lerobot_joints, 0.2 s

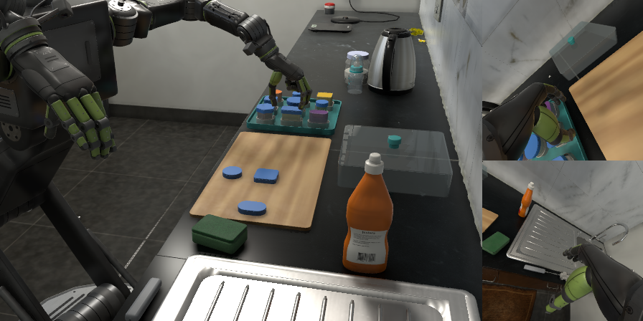R joints 76 67 -40 114 75 -99 37, 451 -329 290, 0 0 -100, 100 0 0, 96, tips 15 -12 123, 21 106 124, 4 106 125, -13 107 122, -28 104 102. L joints 68 92 -74 116 61 -56 48, 429 448 99, 0 1 -100, -97 -24 0, 60, tips 15 -9 124, 24 -84 125, 6 -85 126, -10 -40 66, -22 -39 60. Torso joints 388. Base. Camera 1033 -844 602, -46 78 -43, 87 50 -1
{"right_j1.pos": 76.4, "right_j2.pos": 67.0, "right_j3.pos": -39.9, "right_j4.pos": 113.7, "right_j5.pos": 74.6, "right_j6.pos": -98.6, "right_j7.pos": 37.4, "right_grip.pos": 100, "right_thumb_x.pos": 15.0, "right_thumb_y.pos": -12.0, "right_thumb_z.pos": 123.1, "right_index_x.pos": 21.1, "right_index_y.pos": 105.6, "right_index_z.pos": 124.2, "right_middle_x.pos": 4.0, "right_middle_y.pos": 106.3, "right_middle_z.pos": 125.3, "right_ring_x.pos": -12.5, "right_ring_y.pos": 106.7, "right_ring_z.pos": 121.6, "right_little_x.pos": -28.1, "right_little_y.pos": 104.4, "right_little_z.pos": 102.2, "left_j1.pos": 67.6, "left_j2.pos": 92.0, "left_j3.pos": -74.3, "left_j4.pos": 116.1, "left_j5.pos": 60.5, "left_j6.pos": -56.2, "left_j7.pos": 48.1, "left_grip.pos": 63, "left_thumb_x.pos": 14.5, "left_thumb_y.pos": -9.4, "left_thumb_z.pos": 124.1, "left_index_x.pos": 23.5, "left_index_y.pos": -84.3, "left_index_z.pos": 125.3, "left_middle_x.pos": 6.0, "left_middle_y.pos": -84.6, "left_middle_z.pos": 125.5, "left_ring_x.pos": -9.9, "left_ring_y.pos": -40.1, "left_ring_z.pos": 65.8, "left_little_x.pos": -21.6, "left_little_y.pos": -39.2, "left_little_z.pos": 59.7, "t1.pos": 388.2, "forward.pos": 0.0, "left.pos": 0.0, "turn_left.pos": 0.0}

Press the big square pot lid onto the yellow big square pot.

{"right_j1.pos": 76.4, "right_j2.pos": 67.0, "right_j3.pos": -39.9, "right_j4.pos": 113.7, "right_j5.pos": 74.6, "right_j6.pos": -98.6, "right_j7.pos": 37.4, "right_grip.pos": 100, "right_thumb_x.pos": 14.9, "right_thumb_y.pos": -12.0, "right_thumb_z.pos": 123.1, "right_index_x.pos": 21.1, "right_index_y.pos": 105.6, "right_index_z.pos": 124.2, "right_middle_x.pos": 3.9, "right_middle_y.pos": 106.3, "right_middle_z.pos": 125.3, "right_ring_x.pos": -12.6, "right_ring_y.pos": 106.7, "right_ring_z.pos": 121.6, "right_little_x.pos": -28.2, "right_little_y.pos": 104.3, "right_little_z.pos": 102.2, "left_j1.pos": 67.6, "left_j2.pos": 84.9, "left_j3.pos": -72.7, "left_j4.pos": 119.6, "left_j5.pos": 55.2, "left_j6.pos": -63.8, "left_j7.pos": 56.9, "left_grip.pos": 63, "left_thumb_x.pos": 14.6, "left_thumb_y.pos": -9.1, "left_thumb_z.pos": 124.1, "left_index_x.pos": 23.5, "left_index_y.pos": -84.3, "left_index_z.pos": 125.3, "left_middle_x.pos": 6.0, "left_middle_y.pos": -84.8, "left_middle_z.pos": 125.5, "left_ring_x.pos": -9.9, "left_ring_y.pos": -40.2, "left_ring_z.pos": 65.9, "left_little_x.pos": -21.4, "left_little_y.pos": -39.2, "left_little_z.pos": 59.7, "t1.pos": 388.2, "forward.pos": 0.0, "left.pos": 0.0, "turn_left.pos": 0.0}
